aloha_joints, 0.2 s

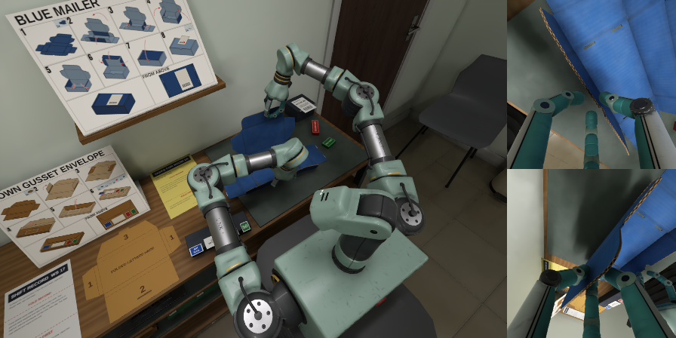R joints 113 29 -100 54 -95 109 -2, 634 -205 231, 9 32 -94, -99 13 -5, 0, tips 0 -10 146, 5 3 145, -4 3 146. L joints 96 -3 -88 103 -141 114 61, 436 -120 84, 34 -4 -94, 93 -13 34, 25, tips 0 21 147, 18 -10 146, -18 -10 146. Torso joints 288. Base. Camera -42 234 862, 57 -29 -77, -52 -85 -6
[1.682, -0.055, -1.537, 1.806, -2.468, 1.995, 1.060, 0.18, 0.000, 0.021, 0.147, 0.018, -0.010, 0.146, -0.018, -0.010, 0.146, 1.974, 0.498, -1.751, 0.937, -1.659, 1.904, -0.028, 0.00, 0.000, -0.010, 0.146, 0.005, 0.003, 0.145, -0.004, 0.003, 0.146, 0.288, 0.000, 0.000, 0.000]

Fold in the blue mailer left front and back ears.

[1.712, 0.006, -1.513, 1.903, -2.442, 2.027, 1.077, 0.18, 0.000, 0.021, 0.147, 0.018, -0.010, 0.146, -0.018, -0.010, 0.146, 1.972, 0.502, -1.748, 0.942, -1.659, 1.897, -0.023, 0.30, 0.000, 0.019, 0.124, -0.028, -0.017, 0.110, 0.031, -0.017, 0.110, 0.288, 0.000, 0.000, 0.000]
